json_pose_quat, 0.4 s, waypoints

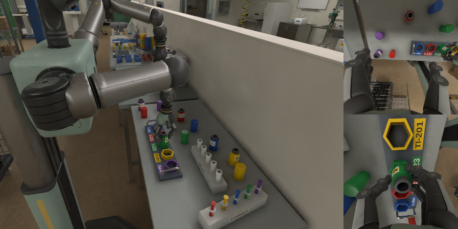R 418 138 81, -7 -1 -100, -100 -6 7, 41, tips 0 -28 144, 23 18 147, 0 30 147, -23 17 147. L 455 443 325, 0 0 -100, 0 -100 0, 126, tips 0 76 145, 23 -74 147, 0 -74 147, -23 -74 147. Base. Camera 248 -739 721, 20 85 -49, 98 -22 2
{"right": {"position": [0.418, 0.138, 0.081], "rotation": [0.027, 0.728, -0.684, -0.024], "gripper": 0.041, "thumb": [0.000, -0.028, 0.144], "index": [0.023, 0.018, 0.147], "middle": [0.000, 0.030, 0.147], "ring": [-0.023, 0.017, 0.147]}, "left": {"position": [0.455, 0.443, 0.325], "rotation": [0.001, 1.000, 0.000, -0.001], "gripper": 0.126, "thumb": [0.000, 0.076, 0.145], "index": [0.023, -0.074, 0.147], "middle": [0.000, -0.074, 0.147], "ring": [-0.023, -0.074, 0.147]}, "base": [0.000, 0.000, 0.000]}

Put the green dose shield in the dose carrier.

{"right": {"position": [0.417, 0.134, 0.102], "rotation": [0.028, 0.728, -0.684, -0.024], "gripper": 0.049, "thumb": [0.000, -0.034, 0.144], "index": [0.023, 0.024, 0.146], "middle": [0.000, 0.035, 0.146], "ring": [-0.023, 0.023, 0.146]}, "left": {"position": [0.456, 0.443, 0.325]}}
